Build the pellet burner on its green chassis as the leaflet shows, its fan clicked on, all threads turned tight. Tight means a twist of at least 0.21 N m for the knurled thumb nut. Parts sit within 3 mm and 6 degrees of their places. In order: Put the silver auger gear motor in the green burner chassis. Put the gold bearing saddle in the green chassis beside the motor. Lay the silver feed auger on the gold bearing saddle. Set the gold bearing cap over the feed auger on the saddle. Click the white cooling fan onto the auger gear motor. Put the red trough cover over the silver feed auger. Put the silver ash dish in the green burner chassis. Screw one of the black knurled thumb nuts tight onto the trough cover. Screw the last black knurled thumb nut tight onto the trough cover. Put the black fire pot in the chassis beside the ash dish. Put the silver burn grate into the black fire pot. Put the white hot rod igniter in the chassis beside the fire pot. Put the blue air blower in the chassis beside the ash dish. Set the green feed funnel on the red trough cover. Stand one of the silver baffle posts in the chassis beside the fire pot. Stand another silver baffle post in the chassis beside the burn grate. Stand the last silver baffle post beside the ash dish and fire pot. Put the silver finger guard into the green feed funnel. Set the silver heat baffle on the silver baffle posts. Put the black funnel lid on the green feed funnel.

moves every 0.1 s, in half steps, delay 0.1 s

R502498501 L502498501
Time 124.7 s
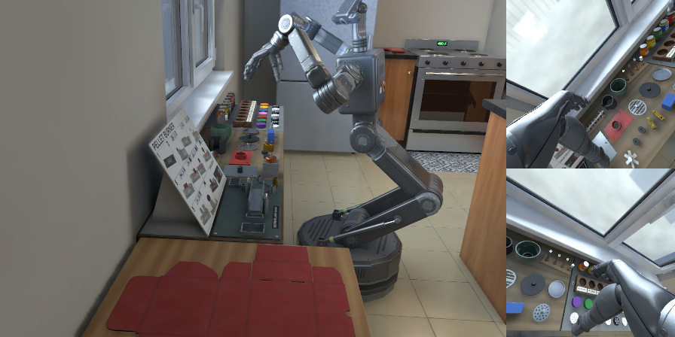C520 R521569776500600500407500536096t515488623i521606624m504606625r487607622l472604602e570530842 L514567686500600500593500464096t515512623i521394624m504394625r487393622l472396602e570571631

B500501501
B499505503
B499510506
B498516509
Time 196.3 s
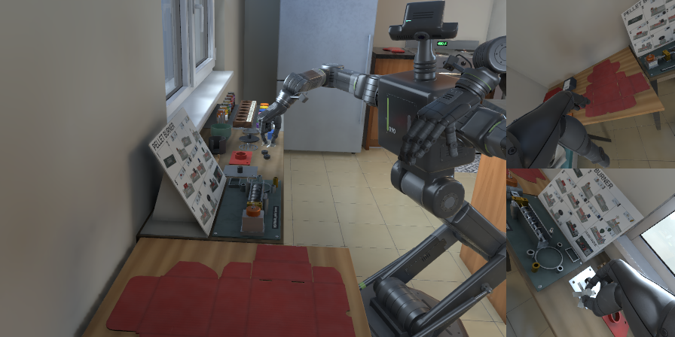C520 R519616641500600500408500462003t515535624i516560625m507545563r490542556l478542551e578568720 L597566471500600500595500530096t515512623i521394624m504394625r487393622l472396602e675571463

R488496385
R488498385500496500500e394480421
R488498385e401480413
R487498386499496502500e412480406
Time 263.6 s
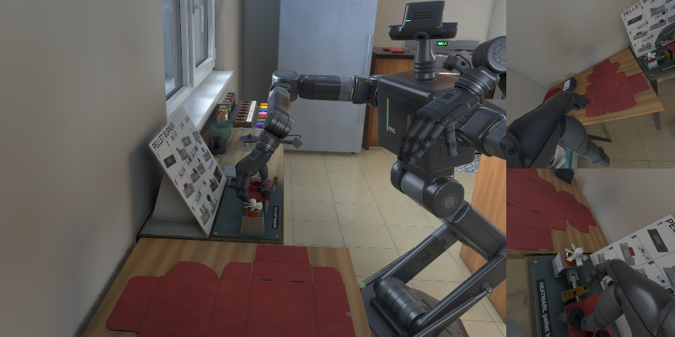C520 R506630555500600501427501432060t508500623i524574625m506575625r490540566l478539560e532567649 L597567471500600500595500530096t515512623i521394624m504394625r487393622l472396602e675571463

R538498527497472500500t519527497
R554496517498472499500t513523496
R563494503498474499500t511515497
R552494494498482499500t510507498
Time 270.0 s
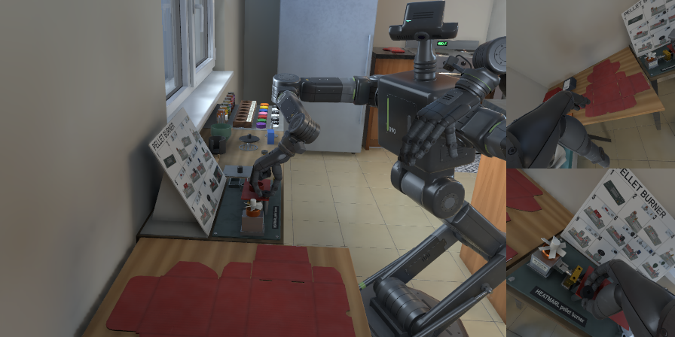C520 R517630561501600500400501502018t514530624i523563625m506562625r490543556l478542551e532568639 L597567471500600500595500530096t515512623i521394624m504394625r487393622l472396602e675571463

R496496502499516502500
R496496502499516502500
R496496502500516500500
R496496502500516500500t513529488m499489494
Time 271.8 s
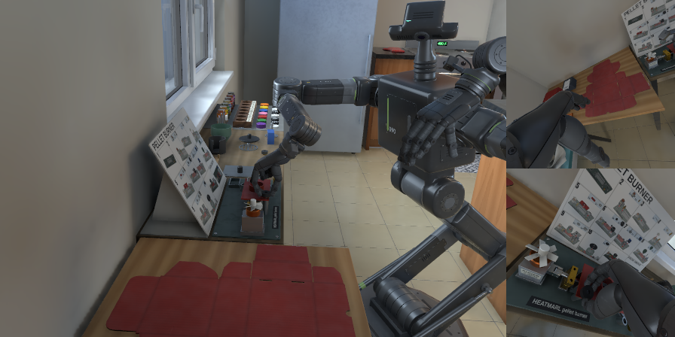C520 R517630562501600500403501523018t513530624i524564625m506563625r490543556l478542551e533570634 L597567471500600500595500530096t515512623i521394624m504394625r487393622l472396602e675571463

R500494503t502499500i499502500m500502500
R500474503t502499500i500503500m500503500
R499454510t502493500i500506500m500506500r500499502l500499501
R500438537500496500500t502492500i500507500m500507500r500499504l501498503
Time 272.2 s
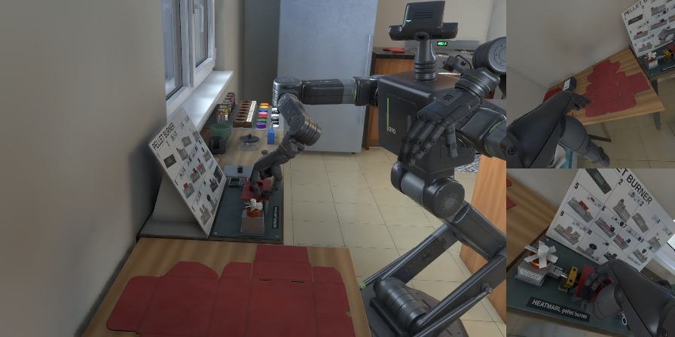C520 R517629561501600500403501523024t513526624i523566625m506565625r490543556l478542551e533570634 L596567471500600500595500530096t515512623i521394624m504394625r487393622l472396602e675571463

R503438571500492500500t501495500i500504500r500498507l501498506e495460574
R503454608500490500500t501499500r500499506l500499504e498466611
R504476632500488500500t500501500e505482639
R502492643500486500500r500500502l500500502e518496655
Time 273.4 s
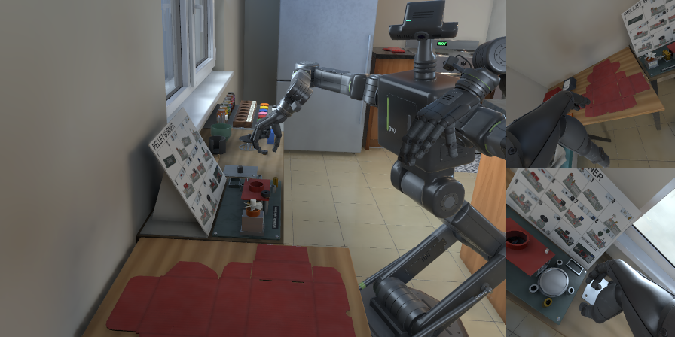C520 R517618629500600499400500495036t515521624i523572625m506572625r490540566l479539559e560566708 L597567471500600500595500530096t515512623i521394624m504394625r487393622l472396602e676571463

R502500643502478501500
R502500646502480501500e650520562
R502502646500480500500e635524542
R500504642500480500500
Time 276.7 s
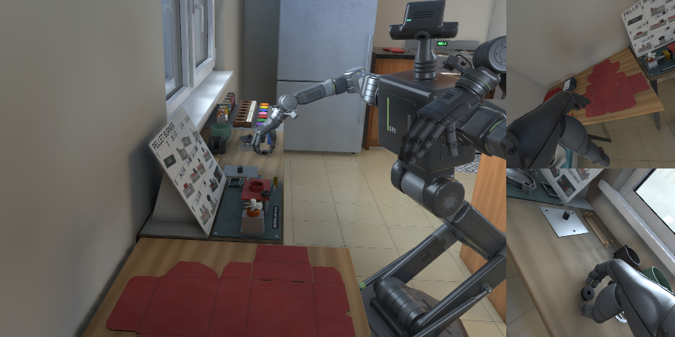C520 R517646702500600500409500459036t515521624i523572625m506572625r490540566l478539559e610574729 L597566471500600500595500530096t515512623i521394624m504394625r487393622l472396602e676571463

hold
R498500499t500505500i500497500m500496500
R497502497
Rt500505500m500496500
R497500500t500504500i500497500m500496500
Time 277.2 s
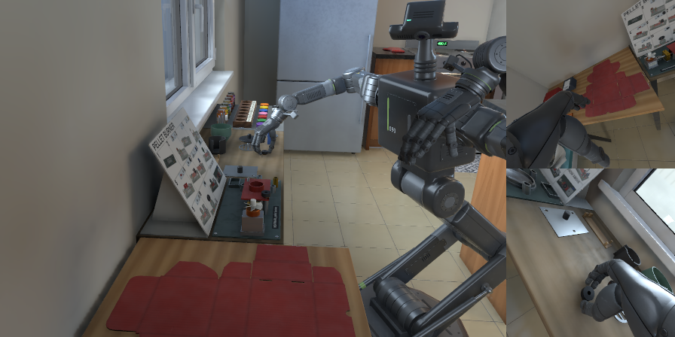C520 R517646702500600500409500459029t515525624i523570625m506568625r490540566l478539559e610574729 L597566471500600500595500530096t515512623i521394624m504394625r487393622l472396602e676571463

Rt500504500m500496500
Rt500504500i500497500m500496500
Rt500501500i500497501m500495500
Rt500499500m500501500
Ri500496500
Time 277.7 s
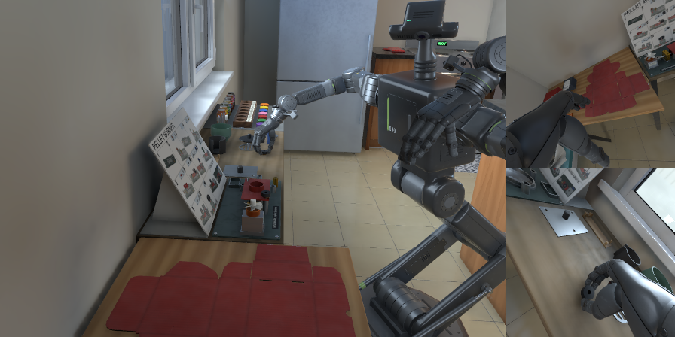C520 R517646702500600500409500459022t515528625i523567625m506564626r490540566l478539559e610574729 L597566471500600500595500530096t515512623i521394624m504394625r487393622l472396602e676571463

Ri500494500
Rt500506499i500497499m500497499
Rt501515496i499495498m500492498r500500497l501501498
R498498499t502523493i499492497m500490497
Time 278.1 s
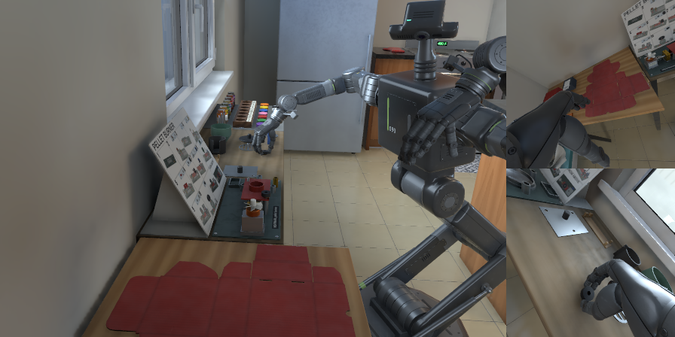C520 R517646702500600500409500459021t514527625i524564626m506564625r490540566l478539559e610574729 L597566471500600500595500530096t515512623i521394624m504394625r487393622l472396602e676571463

R498494499t503522493i498489497m500491497r500500497l501500497
R500474497t502514496i499492497m500494497r500500497l500500498
R501452496r500500497l500500498
R497426482r500500497l500500498
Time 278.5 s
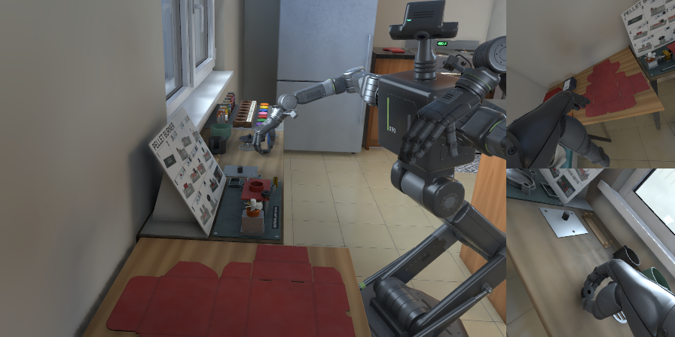C520 R517644702500600500409500459019t515530624i524564626m506563625r490540563l479539556e610574729 L597566471500600500595500530096t515512623i521394624m504394625r487393622l472396602e675571463

R494410464r500500497l501501498
R491410437e487500500
R487424413500498497500m500494498r500501497l500501498e470500498
R484446395i498492498l500500498
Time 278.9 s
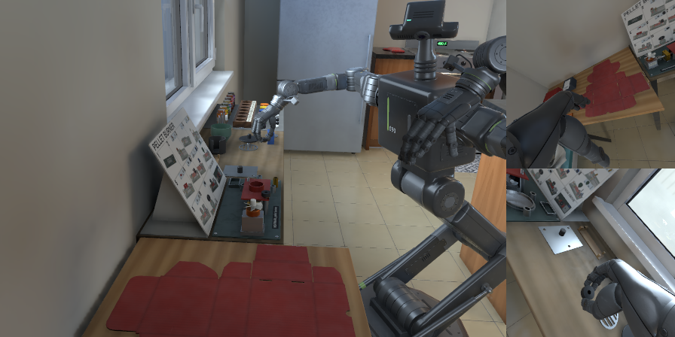C520 R516629695500600500409500459019t515529624i524564625m506563624r490540559l479540554e611573729 L597566471500600500595500530096t515512623i521394624m504394625r487393622l472396602e676571463

R484466386500498500500t503516495i498491498m499493498l500500498
R483480381500498500500t503514496i499492498m499494498r499501499l500501499
R483490378
R484496376498498499500r500501499l500501499
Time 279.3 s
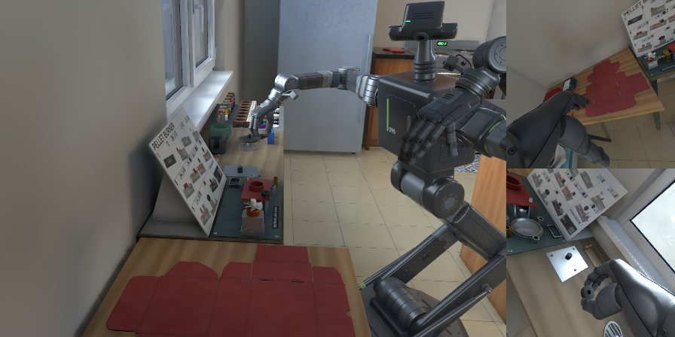C520 R513620671500600500409500458019t516530624i524565625m506563625r490541557l478541551e595571727 L597566471500600500595500530096t515512623i521394624m504394625r487393622l472396602e675571463

R483498378499498502500
R485500379499498502500
R485500379500498500500e395484450
R485500379e398480444
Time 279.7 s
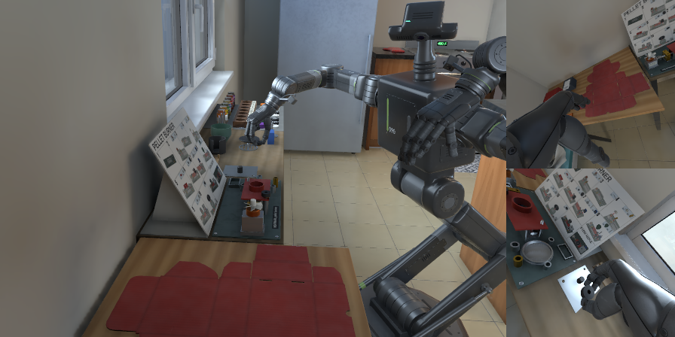C520 R510620650500600500410500457019t516530624i524565625m506563625r490542556l478542551e581569722 L597567471500600500595500530096t515512623i521394624m504394625r487393622l472396602e675571463

R483498381500498500500e398480432
R485498379e402486424
R485498379499498502500e408486417
R485498379
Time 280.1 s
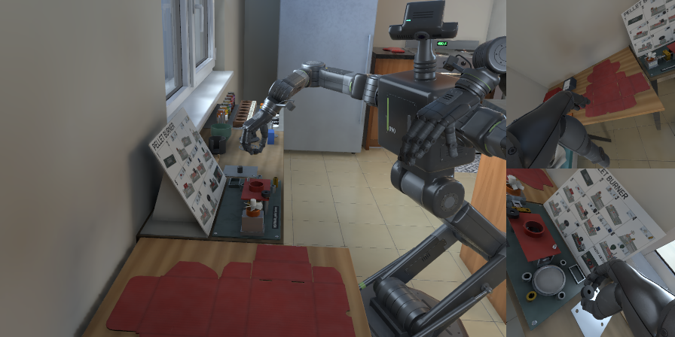C520 R507620623501600500410501456019t516530624i524565625m506563625r490542556l478542551e556565705 L597567471500600500595500530096t515512623i521394624m504394625r487393622l472396602e675571463

R485498379499498502500
R487504386
R487510395t501514496i498491497r499501500
R491522424e462504431
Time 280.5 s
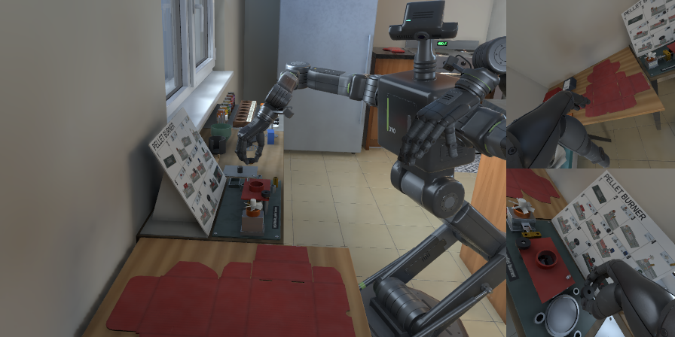C520 R504621602500600500411500455019t516530624i524565625m506563625r490542556l478542551e545564690 L596567471500600500595500530096t515512623i521394624m504394625r487393622l472396602e675571463

R495530456
R497522485t501516495i498490497m500493497
R500510497t501514496i499491497m500494497
R500500503i499491498
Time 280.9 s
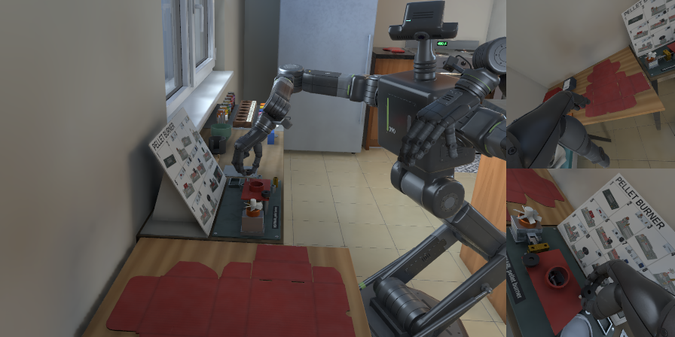C520 R502626591500600500411500455019t515530624i524564625m506563625r490543556l478542551e539566680 L596567470500600500595500530096t515512623i521394624m504394625r487393622l472396602e675571463

hold
hold
hold
hold
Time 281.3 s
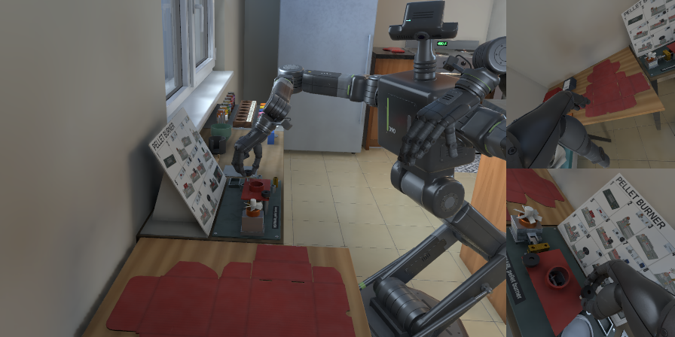C520 R502626591500600500411500455019t515529624i524564626m506563624r490543556l478542551e539566680 L596567471500600500595500530096t515512623i521394624m504394625r487393622l472396602e675571463

R503498505
hold
hold
R500498503
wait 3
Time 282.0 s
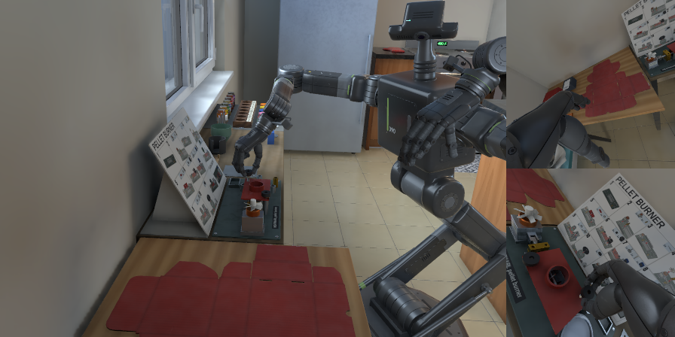C520 R502626591500600500411500455019t515529624i524564626m506563624r490543556l478542551e539566680 L596567471500600500595500530096t515512623i521394624m504394625r487393622l472396602e675571463

R500500506498500499500
R500504506497498500500
R499508504
R500508503
R500508503
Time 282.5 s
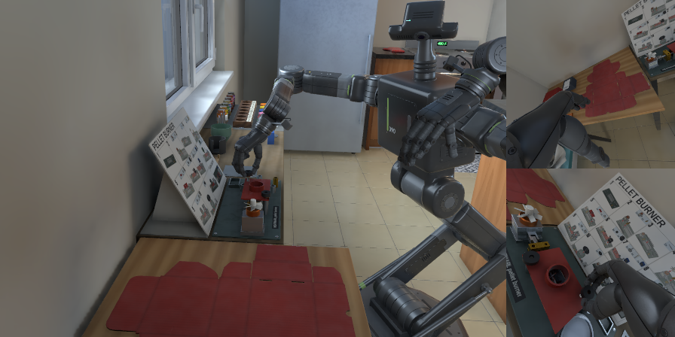C520 R502627592500600499411499454019t515529624i524564626m506563624r490543556l478542551e540567681 L596567471500600500595500530096t515512623i521394624m504394625r487393622l472396602e675571463

R500508503
R500510503
R500508503
R500508503
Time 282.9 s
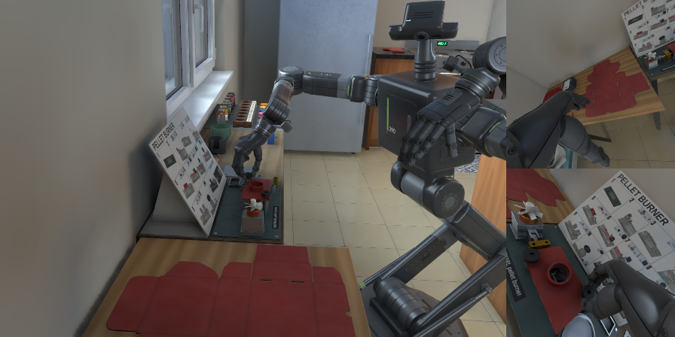C520 R502629592500600499411499454019t515529624i524564626m506562624r490543556l478542551e540568681 L596567471500600500595500530096t515512623i521394624m504394625r487393622l472396602e675571463

R500508503
Ri498490497m501495499
Rt501517495m500494498
Rt502519494i498488496m500493498
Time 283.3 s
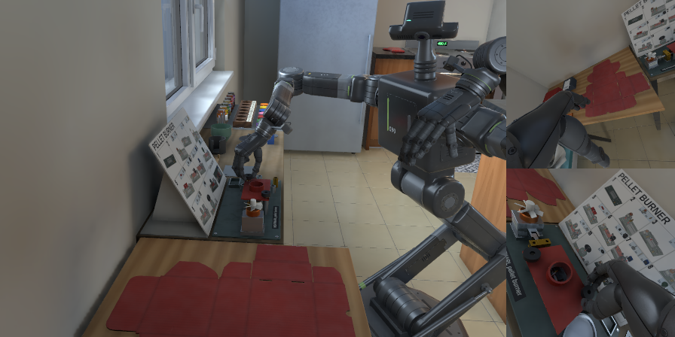C520 R502630592499600498411499454018t515529624i524564625m506562624r490543556l478542551e540568681 L597567471500600500595500530096t515512623i521394624m504394625r487393622l472396602e675571463

Rt502520493m500492497
Ri498488496
R500504503501512498500
R500504503500528497500m500493497
R502504501498538499500
R502504501500540500500
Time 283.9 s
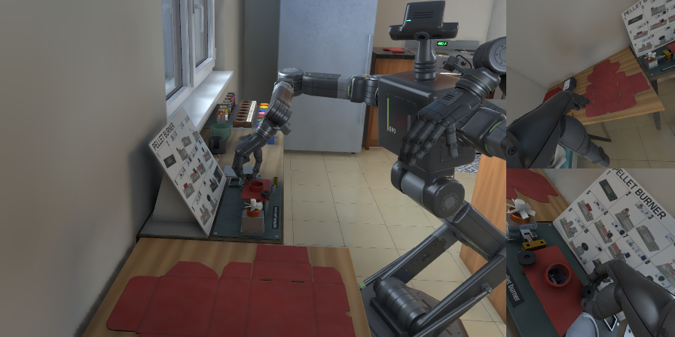C520 R502630592500600498407499464018t515529624i524563625m507562624r490543556l478542551e539569680 L597567471500600500595500530096t515512623i521394624m504394625r487393622l472396602e675571463

R502504501501542498500e486498464
R500504503501542498500
R500504503501542498500
R500504503501542498500
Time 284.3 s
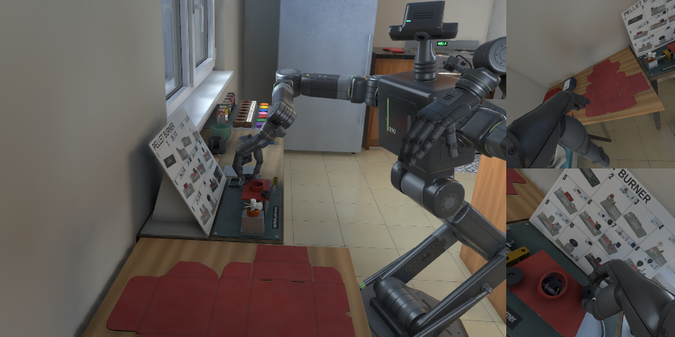C520 R502630592500600498400500491018t514529624i524563625m507562624r490543556l478542551e537569674 L597567471500600500595500530096t515512623i521394624m504394625r487393622l472396602e675571463

R500504503501530498500t505521494
R502504501500516500500
hold
hold
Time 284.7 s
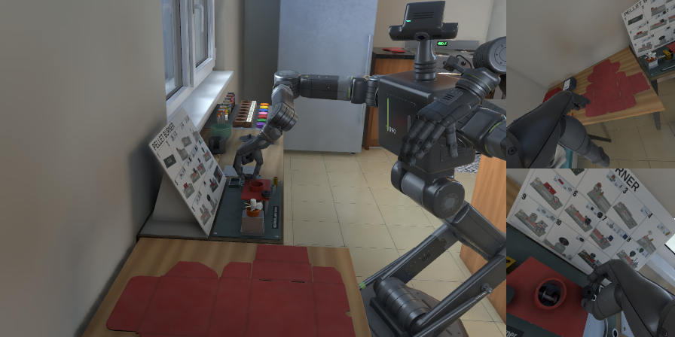C520 R502630592499600498400500509018t514529624i524563625m507562624r490543556l478542551e535570669 L597567471500600500595500530096t515512623i521394624m504394625r487393622l472396602e675571463

hold
R495502496501500498500t503514497i498493498m499495499
R488500490504500498500t501503500i500498500m500499500
R470500483t501500500i500501500m500501500
R454500480t501501499i501503500m501503500e493496471
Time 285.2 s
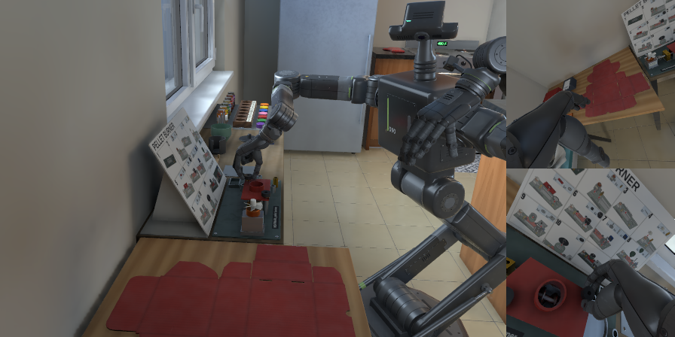C520 R502630591500600500400500509020t513527625i523562625m506561624r490543556l478542551e535570668 L597567471500600500595500530096t515512623i521394624m504394625r487393622l472396602e675571463

R445502487t503504499i500504500m500503500e496496480
R446502504t501507499i500504500m500503500
R460500529t498504498i500507500m500507500r500499502l500499501
R481498544t497498499i500508500m500509501r501497503l501497503
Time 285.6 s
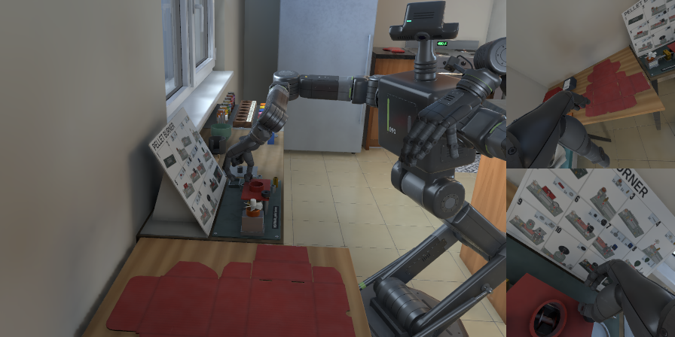C520 R493630588501600500400501509029t517522625i524566625m507565624r490543556l478542551e534569663 L597567470500600500595500530096t515512623i521394624m504394625r487393622l472396602e675571463

R509498545r500498506l500499504
R534500531t497494500r500499504l500499503
R542500509t498493500r500500503l500499505
R542500488t499491501m500501500r500500502
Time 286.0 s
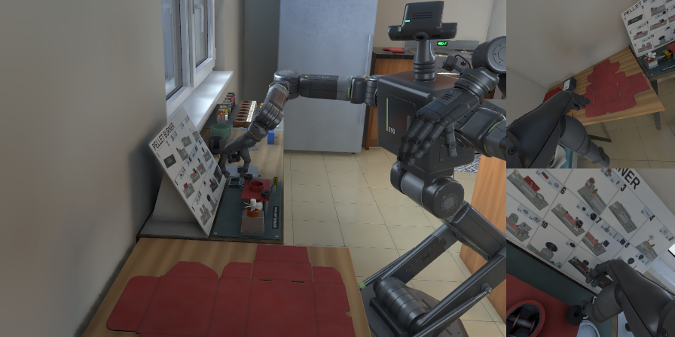C520 R493630596500600500400500509033t514525623i524574625m507573625r490540561l478540555e535569670 L596567471500600500595500530096t515512623i521394624m504394625r487393622l472396602e675571463

R529500472t502491501r500500502l501500504
R514500462t504493501r500500502l501500502e492496467
R494498461t507496501r500500502
R476496469t508501501r500500502
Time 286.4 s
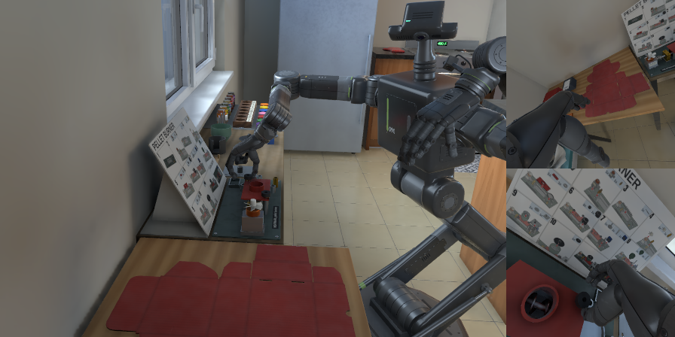C520 R498630591500600500400500508047t510512624i524574625m507574625r490540564l479539559e534569666 L597567471500600500595500530096t515512623i521394624m504394625r487393622l472396602e675571463

R462498489t508506500
R458498506t505509500
R467498530t502511500
R485498545t498511500
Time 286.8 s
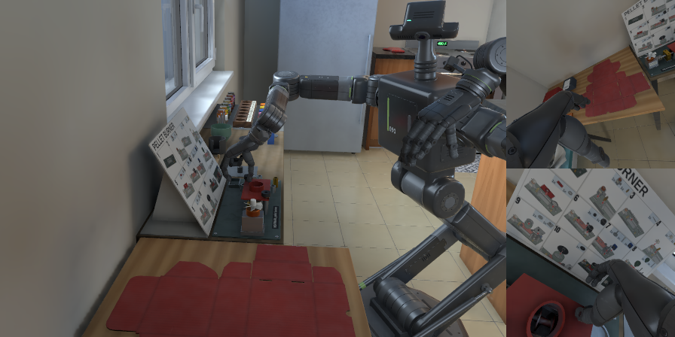C520 R492630589500600500400500508046t521513625i524574625m507574625r490540566l479539560e534570665 L597567470500600500595500530096t515512623i521394624m504394625r487393622l472396602e676571463

R512500544t495509499
R535502530t492503500e508494531
R544502506t492497500
R542502488t493491501
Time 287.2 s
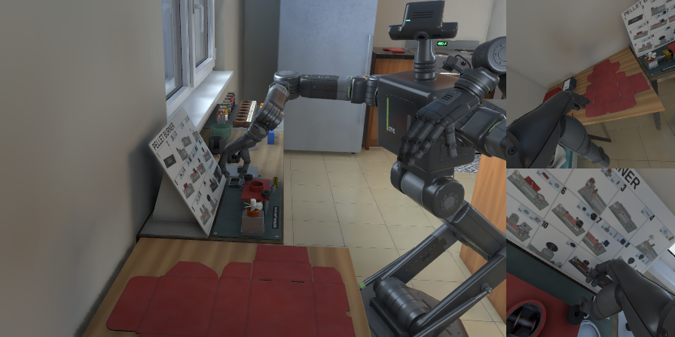C520 R493630595500600500400500509029t519530623i524574625m507574625r490540566l479539560e536569670 L596567471500600500595500530096t515512623i521394624m504394625r487393622l472396602e675571463

R529502469t497488502
R512500461t501486502
R492498459t507488502
R476498466t513494502
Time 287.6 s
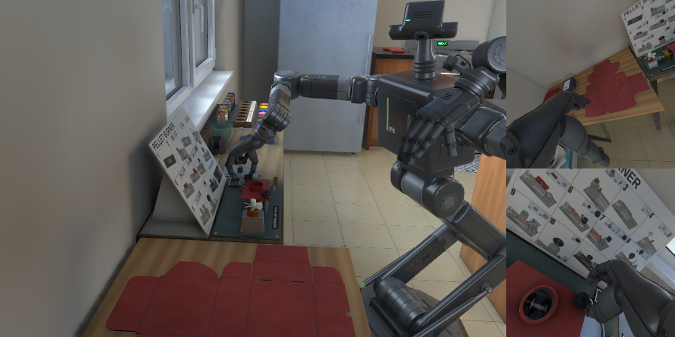C520 R498630593500600500400500509039t503520623i524574625m507574625r490540566l479539560e535569668 L596567471500600500595500530096t515512623i521394624m504394625r487393622l472396602e675571463

R462498486t515502501
R457498508t512510500
R470500532t506513500
R490498546t500513499
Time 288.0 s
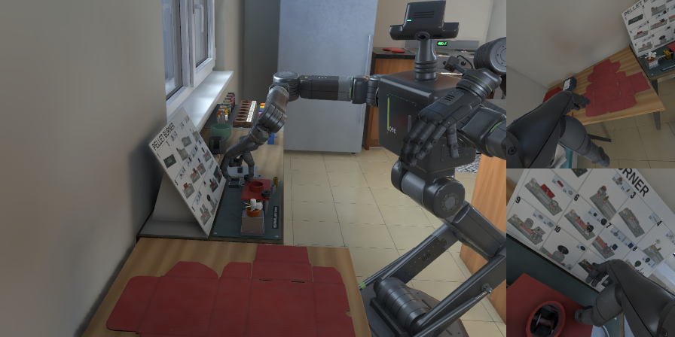C520 R492630589501600500400501508048t522511625i524574625m507574625r490540566l479539560e534570665 L597567470500600500595500530096t515512623i521394624m504394625r487393622l472396602e676571463

R516500543t496510499e509492539
R536500528t493504500
R544502504t491497501
R541502485t490489502
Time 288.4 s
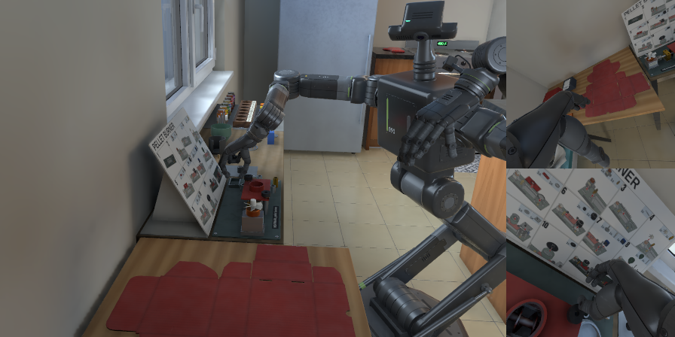C520 R493630595500600500400500509027t524532622i524574625m507574625r490540566l479539560e535569670 L596567471500600500595500530096t515512623i521394624m504394625r487393622l472396602e675571463

R529504466t492483503
R514504459t497477504
R497504461t504473505
R484504466t509471505
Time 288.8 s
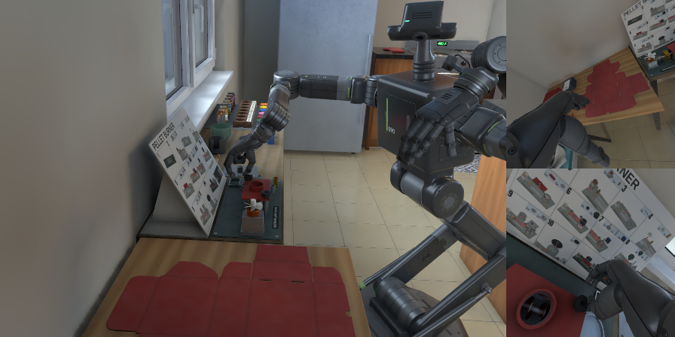C520 R496630593500600500400500510023t504536620i524574625m507574625r490540566l479539560e535569668 L596567471500600500595500530096t515512623i521394624m504394625r487393622l472396602e675571463

R477504481t514472504
R476504498t519474503
R490504518t524477503
R508504531t527482502e508496531
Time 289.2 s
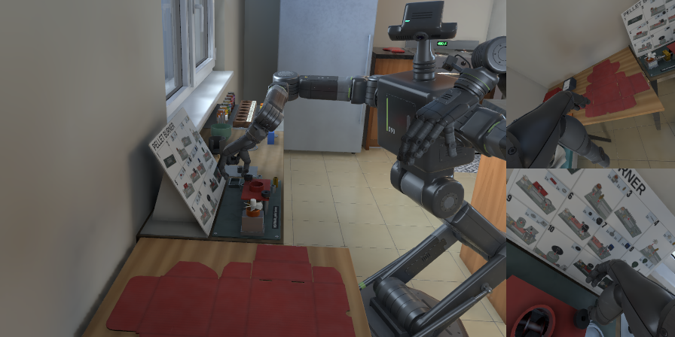C520 R491630591500600501400500508040t500519622i524574625m507574625r490540566l479539560e534570665 L596567471500600500595500530096t515512623i521394624m504394625r487393622l472396602e675571463

R532504524t524486500
R546502510t519487499
R550502487t514486499
R543502468t512485500
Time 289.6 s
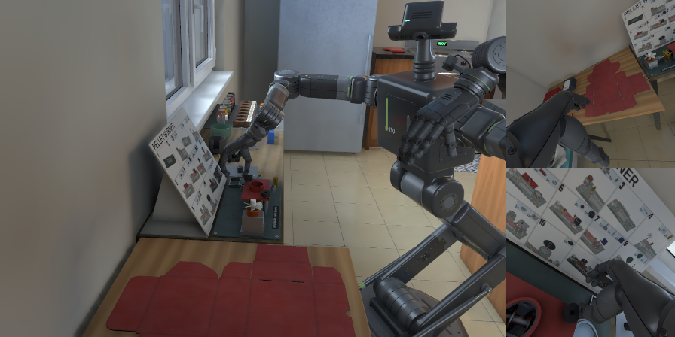C520 R494630597500600501400500509043t518516624i524574625m507574625r490540566l479539560e536569671 L596567471500600500595500530096t515512623i521394624m504394625r487393622l472396602e675571463

R523498454t512493500
R502498457t499506501
R482498469t489513500
R466500484t487513500
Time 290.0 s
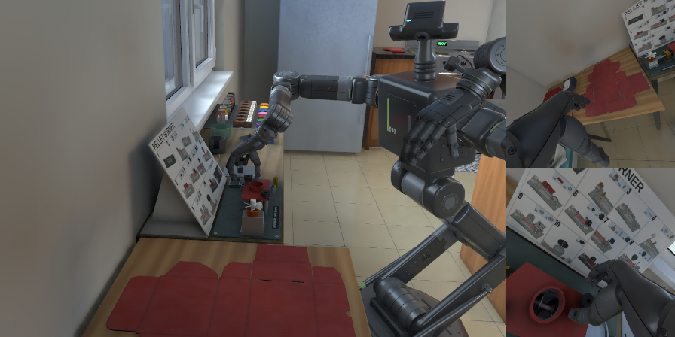C520 R498630590500600500400500508053t528506625i524574625m507574625r490540566l479539560e534570666 L597567470500600500595500530096t515512623i521394624m504394625r487393622l472396602e676571463

R458500506e498496493
R461498524e502494513
R481496544t497503499e509494536
R506498552t495503499e512496547
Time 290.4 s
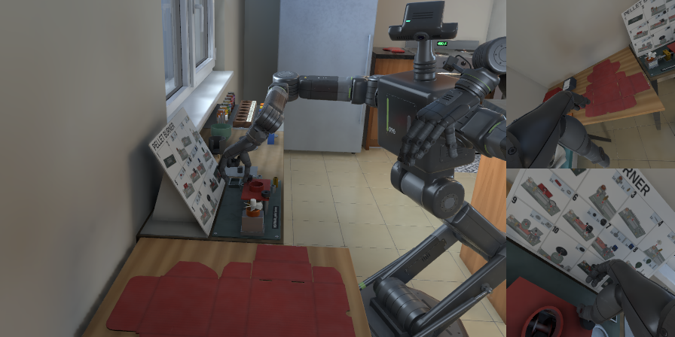C520 R491631589500600500400500509042t519517625i524574625m507574625r490540566l479539560e534570664 L596567470500600500595500530096t515512623i521394624m504394625r487393622l472396602e675571463

R532500540t494501500
R547500519t494497500
R548500493t496494501
R537500471t499492501
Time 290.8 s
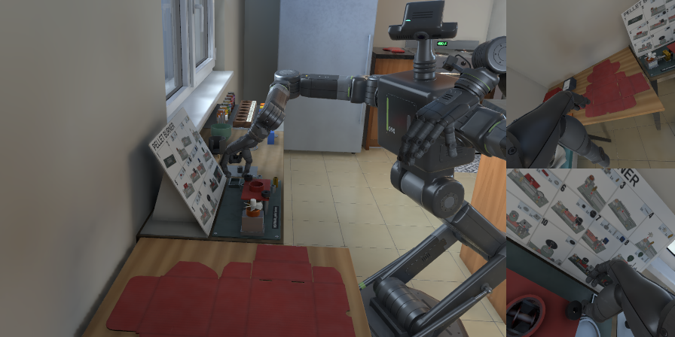C520 R494630596500600500400500509033t513526623i524574625m507574625r490540566l479539560e536569671 L596567471500600500595500530096t515512623i521394624m504394625r487393622l472396602e675571463

R517498459t502494501
R497498458t505496501
R475498468t508500501
R462498483500498500500t509505500
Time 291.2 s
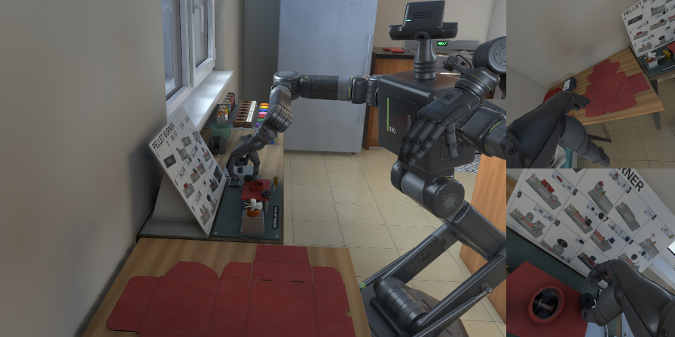C520 R498631590500600500400500509046t508513624i524574625m507574625r490540566l479539560e534570666 L597567471500600500595500530096t515512623i521394624m504394625r487393622l472396602e675571463

R455498506499488502500t507508500e500494506
R460498526499478502500t503510499
R485498540499472502500t500507500
R515498544500470500500t496505500
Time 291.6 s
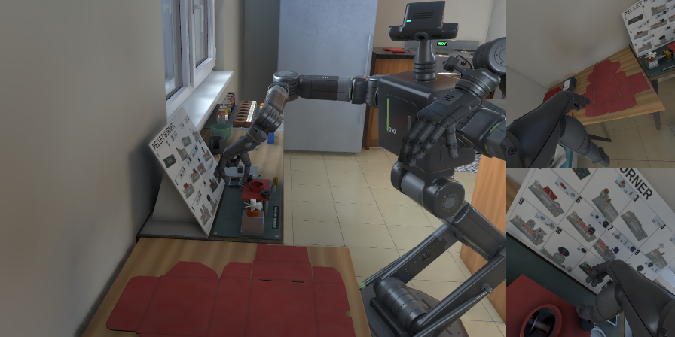C520 R491631589500600500400500501041t521518624i524574625m507574625r490540566l479539560e534570666 L596567470500600500595500530096t515512623i521394624m504394625r487393622l472396602e675571463

R541498532500468500500
R555498515500468500500t496497500
R559498490500468500500t497493501
R553496474498470499500t499492501
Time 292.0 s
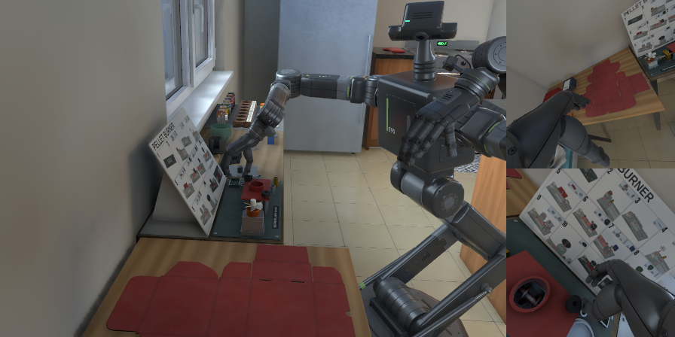C520 R495630595500600500402500481032t515527624i524574625m507574625r490540566l479539560e538569676 L596567471500600500595500530096t515512623i521394624m504394625r487393622l472396602e675571463

R532496478500480500500t500494500
Rt501497500
R503500500500498500500t501499500
R500498503t501501500
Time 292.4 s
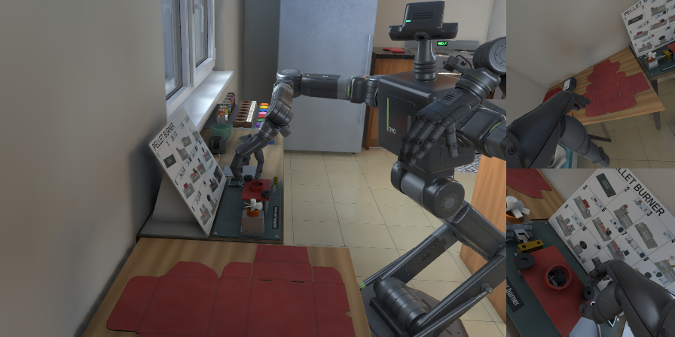C520 R503630591500600501405500467040t514519624i524574625m507574625r490540566l479539560e538570677 L597567470500600500595500530096t515512623i521394624m504394625r487393622l472396602e675571463

hold
Rt500505500i500496500m500495500
R499498502497500500500t500505500
Rt500505500i500496500m500495500
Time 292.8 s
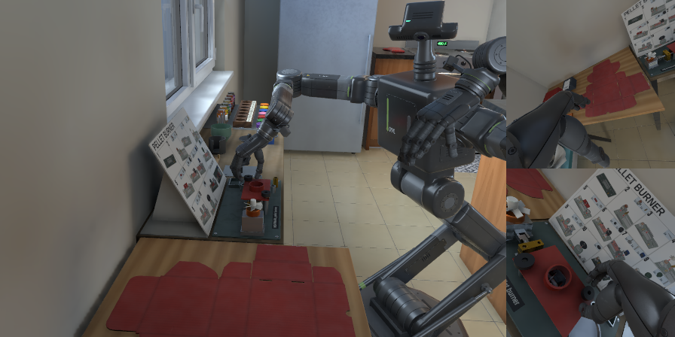C520 R503630591500600500405500467038t515520624i524573625m507573625r490540566l479539560e538570677 L596567471500600500595500530096t515512623i521394624m504394625r487393622l472396602e675571463

Rt500504500i500496500m500495500
Rt500504500i500496500m500495500
Rt500504500i500496500m500495500
Rt500504500i500496500m500495500
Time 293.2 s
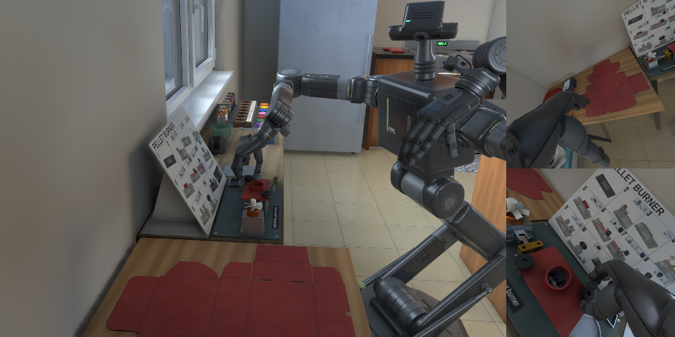C520 R502630591500600499405500467026t515526624i524567625m507566625r490540566l479539560e538570678 L596567471500600500595500530096t515512623i521394624m504394625r487393622l472396602e675571463

Rt500499500i500496500m499500500
Ri500496501
Rt500506499i500499500m500496499
Rt501517496i499494498m500491497r500500498l500501498
